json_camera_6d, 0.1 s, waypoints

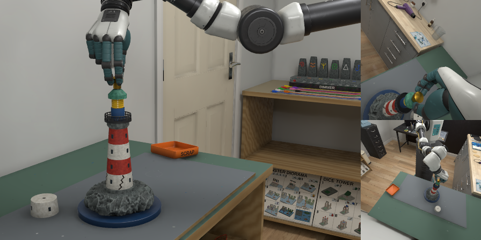R -128 -88 917, -1 97 23, -11 22 -97, 20, tips 15 29 124, 24 64 126, 6 63 126, -10 42 56, -22 41 51. Base. Camera 1268, 1 -97 -22
{"arm": {"position": [-0.128, -0.088, 0.917], "rotation": [0.994, 0.032, -0.105, -0.110, 0.224, -0.968], "gripper": 0.020, "thumb": [0.015, 0.029, 0.124], "index": [0.024, 0.064, 0.126], "middle": [0.006, 0.063, 0.126], "ring": [-0.010, 0.042, 0.056], "little": [-0.022, 0.041, 0.051]}, "base": [0.000, 0.000, 0.000]}

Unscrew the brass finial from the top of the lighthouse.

{"arm": {"position": [-0.128, -0.087, 0.918], "rotation": [0.779, 0.144, -0.611, -0.627, 0.173, -0.759], "gripper": 0.026, "thumb": [0.015, 0.025, 0.124], "index": [0.023, 0.067, 0.125], "middle": [0.006, 0.066, 0.126], "ring": [-0.010, 0.041, 0.057], "little": [-0.021, 0.040, 0.052]}, "base": [0.000, 0.000, 0.001]}
